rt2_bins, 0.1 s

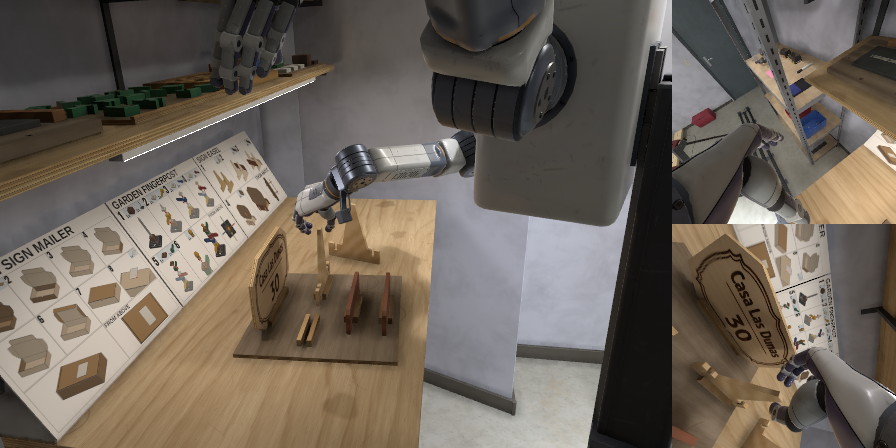R 562 -120 1062, 25 -51 -82, 90 44 0, 31, tips 15 24 124, 23 70 125, 7 69 125, -10 41 66, -21 39 60. L 313 310 1455, 29 -6 -96, 21 -97 12, 96, tips 15 12 123, 21 -106 124, 4 -106 125, -13 -107 122, -28 -104 102. Base. Camera -92 738 1488, 54 -76 -36, -83 -56 -5

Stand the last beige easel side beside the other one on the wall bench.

0 129 126 122 128 128 128 193 128 129 128 128 128 128 128 127 128 128 128 128 128 128 128 128 128 128 128 128 128 0 128 128 128 128 128 128 128 128 128 128 128 128 128 128 128 128 128 128
